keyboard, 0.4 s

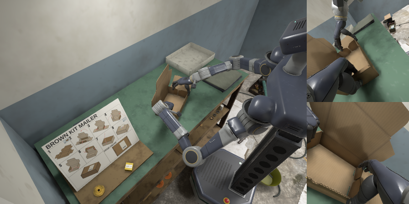R 187 934 953, -7 100 4, -89 -8 46, 96, tips 15 -11 122, 21 105 124, 3 108 122, -12 105 122, -28 103 103. L 93 960 763, 3 100 7, -41 8 -91, 0, tips 15 -36 123, 17 -54 123, 7 -45 60, -11 -43 56, -22 -41 51. Base. Camera 1840, -1 74 67, 100 1 0

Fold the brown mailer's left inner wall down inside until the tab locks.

R> x9 L> f8 k3 j1 thumb -1 5 3 index -1 -6 3
